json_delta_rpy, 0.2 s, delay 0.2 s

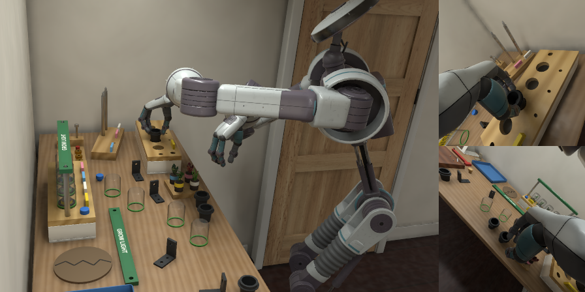R 438 164 1030, -1 0 -100, 71 70 0, 22, tips 21 37 153, 33 79 154, 9 79 154. L 766 -129 990, 2 1 -100, -99 13 -2, 42, tips 22 -26 153, 34 -89 154, 9 -88 154. Base. Camera 326 1684 1732, 8 -92 -39, -99 -13 9

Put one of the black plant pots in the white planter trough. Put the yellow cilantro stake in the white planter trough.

{"right": {"grip": 0.19}, "left": {"position": {"x": 0.0, "y": 0.1, "z": -8.8}, "grip": 0.23}}
